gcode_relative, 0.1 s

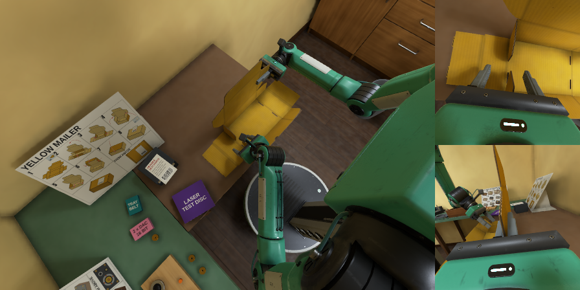R 527 -158 965, -2 99 14, 100 2 1, 3. L 405 60 863, 60 -7 -80, -4 -100 6, 74. Base. Camera 267 288 1694, 24 -18 -95, -72 -70 -6

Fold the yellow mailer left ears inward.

T1 G91 G1 X0.0 Y0.0 Z0.0 A0.0 B0.0 C0.0 S0.0
T2 G91 G1 X7.5 Y-1.5 Z-7.0 A0.3 B-0.3 C0.3 S73.9
